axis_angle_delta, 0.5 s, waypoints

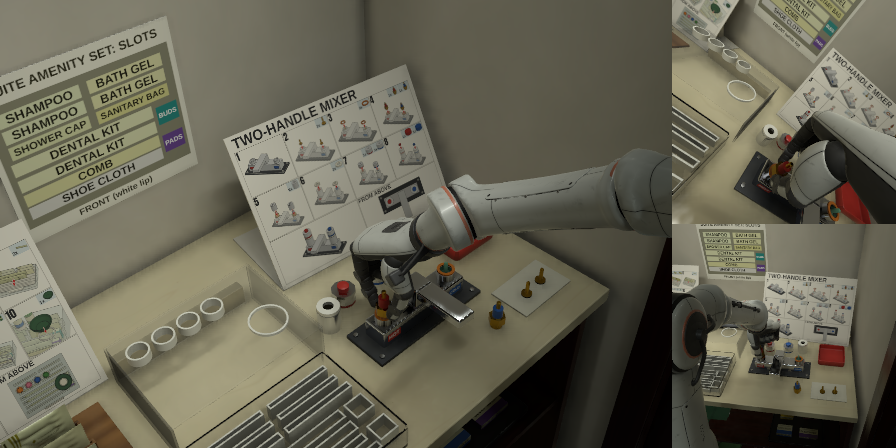R 616 27 84, 0 0 -100, 100 3 0, 9, tips 22 44 176, 22 86 178, 9 64 89, -14 61 80, -31 59 72. Base. Camera -11 595 964, 61 -47 -64, -64 -76 -6

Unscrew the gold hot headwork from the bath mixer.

position: 0.0 0.0 0.0; rotation: 0.03 0.02 1.00 18.6; gripper: 0.0; thumb: 0.1 1.9 -0.6; index: 0.3 -1.8 -0.7; middle: 0.0 0.0 0.0; ring: 0.0 0.0 0.0; little: 0.1 -0.1 0.1
